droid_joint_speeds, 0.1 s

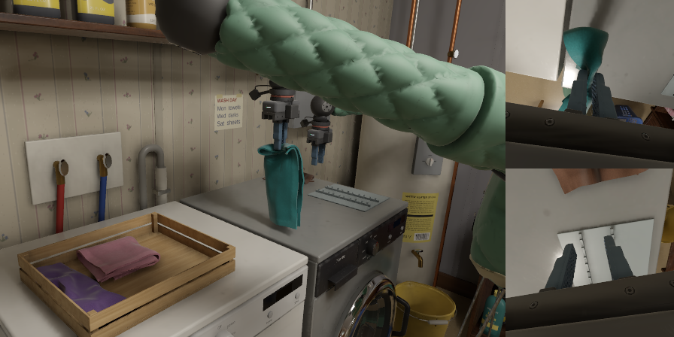R joints 93 51 -97 105 -89 85 -130, 776 -259 117, 0 0 -100, 6 -100 0, 38. L joints 116 42 -109 117 107 -81 71, 665 126 246, -1 0 -100, 1 -100 0, 9. Torso joints 654. Base. Camera 35 944 449, 64 -72 -26, -74 -67 4

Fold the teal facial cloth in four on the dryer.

[0.00, 0.00, 0.00, 0.00, 0.00, 0.00, 0.00, 0.66, -0.07, -0.12, 0.01, -0.02, -0.05, 0.06, 0.11, 0.93, 0.000, 0.000, 0.000, 0.00]
